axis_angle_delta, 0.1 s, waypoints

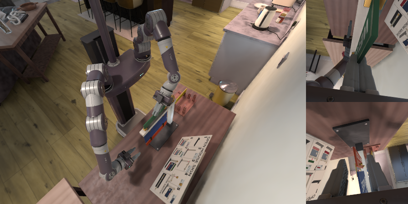R 435 -325 158, 3 83 -55, -100 4 2, 36. L 444 -132 410, 1 -68 -73, 100 -1 2, 4. Base. Camera 698 -434 1071, -39 43 -81, 77 64 -2

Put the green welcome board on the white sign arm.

right position: 0.0 0.1 0.0; rotation: -0.70 -0.18 -0.69 0.7
left position: 0.2 0.0 -0.2; rotation: 0.11 0.99 -0.01 0.6; gripper: 0.0
base: 0.0 0.0 0.0
